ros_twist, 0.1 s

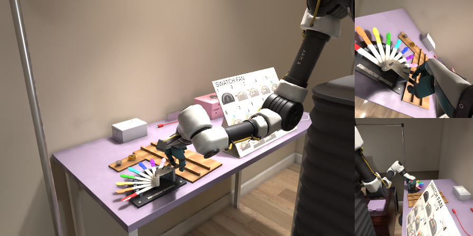R 371 -412 56, -24 -5 -97, 3 -100 5, 12, tips 15 27 125, 15 65 125, 7 44 72, -10 41 64, -21 39 58. Base. Camera 858 232 508, -57 -75 -34, -79 61 -1

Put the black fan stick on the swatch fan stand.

twist: {linear: {x: 0.000, y: 0.001, z: 0.080}, angular: {x: 0.00, y: 0.00, z: 0.00}}
gripper: {position: 0.013}
thumb: {thumb_x: 0.000, thumb_y: 0.000, thumb_z: 0.000}
index: {index_x: 0.000, index_y: 0.000, index_z: 0.000}
middle: {middle_x: 0.000, middle_y: 0.000, middle_z: 0.000}
ring: {ring_x: 0.000, ring_y: 0.000, ring_z: 0.000}
little: {little_x: 0.000, little_y: 0.000, little_z: 0.000}
cmd_vel: {linear: {x: 0.000, y: 0.000}, angular: {z: 0.00}}
